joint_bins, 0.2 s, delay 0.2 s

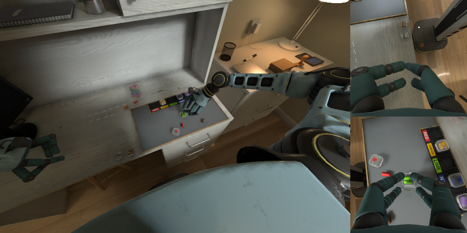R joints 86 76 -109 110 114 -45 30, 436 -223 59, 13 58 -80, 98 -22 0, 9, tips 19 -15 129, 19 10 127, -19 24 131, -19 -23 131. L joints 121 94 -120 123 -68 83 -162, 347 295 163, -7 -42 -91, -99 17 -1, 0, tips 1 0 133, 19 -13 105, -19 -13 106, -19 12 106. Torso joints 625. Base. Head -22 57. Camera 117 -27 562, 50 -20 -84, -37 -93 0

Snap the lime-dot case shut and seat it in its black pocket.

136 101 125 126 104 100 168 56 128 128 128 128 128 128 128 127 128 128 129 128 128 128 128 128 128 128 128 0 128 128 128 128 128 128 128 128 128 128 128 128 128 128 128 128 128 128
